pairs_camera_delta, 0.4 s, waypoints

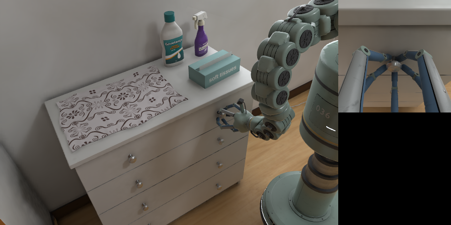R 243 13 1292, -41 -15 90, 75 51 42, 30, tips 0 -21 191, 15 -5 192, 12 17 191, -13 18 192, -22 -7 192. Camera 923, -9 -75 -65

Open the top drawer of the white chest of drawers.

position x=-1 y=+0 z=+0 rotation rx=+0.0 ry=-0.1 rz=+0.0 grip=-23 thumb thumb_x=+0 thumb_y=+29 thumb_z=-13 index index_x=-38 index_y=+12 index_z=-20 middle middle_x=-23 middle_y=-32 middle_z=-19 ring ring_x=+24 ring_y=-33 ring_z=-20 little little_x=+39 little_y=+13 little_z=-19
